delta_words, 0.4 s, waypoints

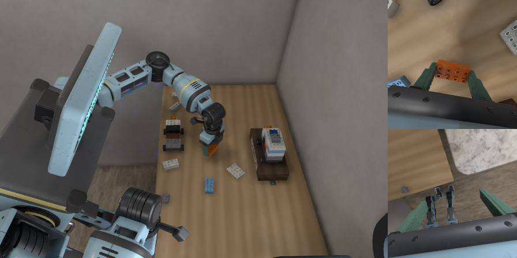R -107 771 294, 0 100 0, -6 0 -100, 110. L 76 1019 810, 0 100 -1, 63 1 78, 62. Base. Camera 1066, 0 74 67, 100 0 0

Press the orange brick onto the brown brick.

R up 1 L left 81 up 52 away 29 cw 24 close 10 B500500500
